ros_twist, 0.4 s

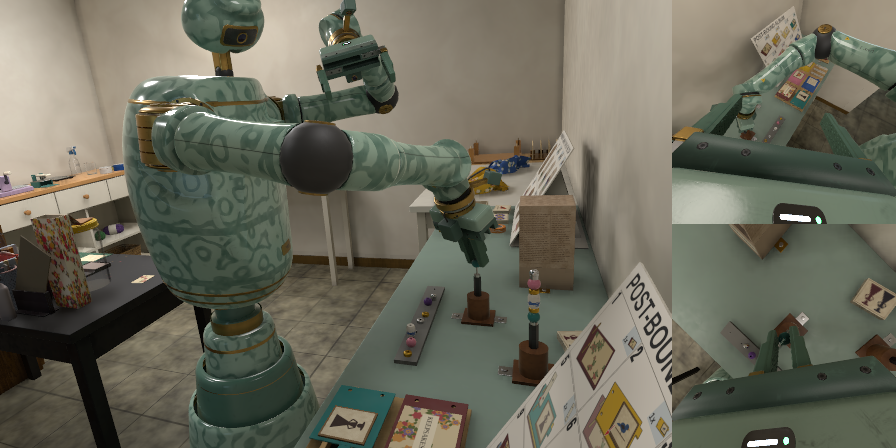R 562 -93 908, 27 29 -92, 70 -71 -2, 17. L 364 -66 1251, 26 -79 -56, -96 -22 -15, 110. Base. Camera 483 -941 1232, -21 94 -27, 98 18 -11

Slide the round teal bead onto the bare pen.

right_twist: {linear: {x: 0.001, y: 0.001, z: -0.033}, angular: {x: 0.00, y: 0.00, z: 0.00}}
right_gripper: {position: 0.014}
left_twist: {linear: {x: 0.000, y: 0.000, z: 0.000}, angular: {x: 0.00, y: 0.00, z: 0.00}}
left_gripper: {position: 0.110}
cmd_vel: {linear: {x: 0.000, y: 0.000}, angular: {z: 0.000}}
